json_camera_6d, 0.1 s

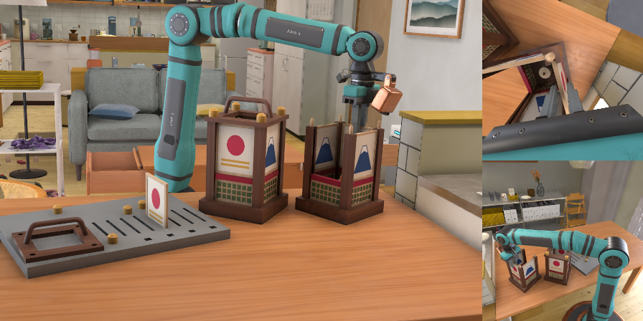R 323 -87 1663, -4 97 23, 70 -14 70, 18. Camera 519, 3 -97 -24
{"arm": {"position": [0.323, -0.087, 1.663], "rotation": [-0.709, -0.189, 0.679, 0.704, -0.140, 0.696], "gripper": 0.018}}

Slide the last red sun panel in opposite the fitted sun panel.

{"arm": {"position": [0.315, -0.122, 1.648], "rotation": [-0.709, -0.188, 0.679, 0.704, -0.140, 0.696], "gripper": 0.018}}
